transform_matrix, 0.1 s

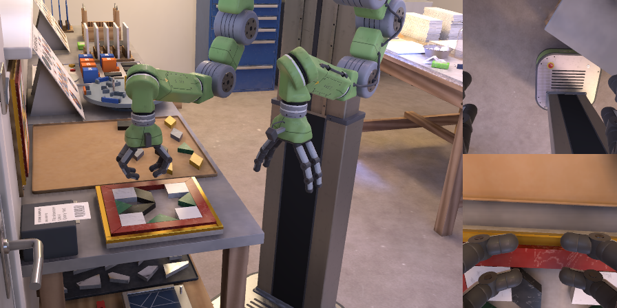R 453 -157 46, 0 0 -100, -89 45 0, 35, tips 19 -26 131, 18 26 131, -18 26 131, -18 -25 131. L 330 205 137, 0 0 -100, 0 -100 0, 126, tips 18 74 147, 18 -74 147, -18 -74 147, -18 74 147. Base. Camera 1304 841 682, -71 -59 -40, -65 76 5
right matrix: -0.452 -0.892 0.001 0.453 -0.892 0.452 0.003 -0.157 -0.003 0.000 -1.000 0.046; gripper: 0.035; thumb: 0.019 -0.026 0.131; index: 0.018 0.026 0.131; middle: -0.018 0.026 0.131; ring: -0.018 -0.025 0.131
left matrix: 1.000 0.000 -0.002 0.330 0.000 -1.000 -0.001 0.205 -0.002 0.001 -1.000 0.137; gripper: 0.126; thumb: 0.018 0.074 0.147; index: 0.018 -0.074 0.147; middle: -0.018 -0.074 0.147; ring: -0.018 0.074 0.147
base: 0.000 0.000 0.000

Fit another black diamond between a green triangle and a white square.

right matrix: -0.645 -0.764 -0.001 0.417 -0.764 0.645 -0.004 -0.198 0.004 -0.001 -1.000 0.046
left matrix: 1.000 0.000 -0.003 0.330 0.000 -1.000 -0.001 0.205 -0.003 0.001 -1.000 0.137
